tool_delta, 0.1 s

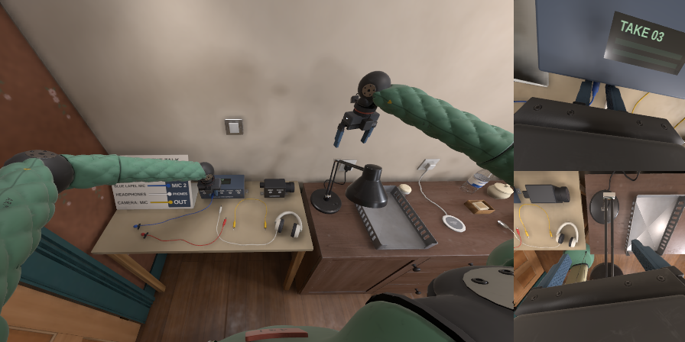R 364 429 603, 0 100 0, 97 0 24, 110. L -243 812 653, 0 99 16, 100 0 1, 25. Base. Camera 876, 0 70 72, 100 0 0

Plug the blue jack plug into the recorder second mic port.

R501499500500500500500 L508497492500503500501 B500500500
